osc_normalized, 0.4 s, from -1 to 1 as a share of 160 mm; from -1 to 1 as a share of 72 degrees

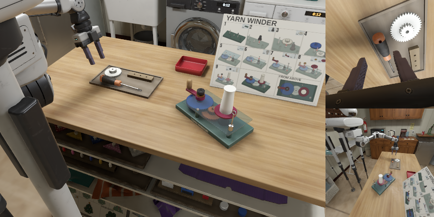R 726 172 937, -6 -30 -95, 99 -16 -1, 50. Base. Camera -60 -451 1470, 71 29 -64, 37 -93 -1

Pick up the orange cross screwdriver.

[0.002, 0.004, -0.101, 0.000, 0.000, 0.065, 0.09, 0.000, 0.000, 0.000]
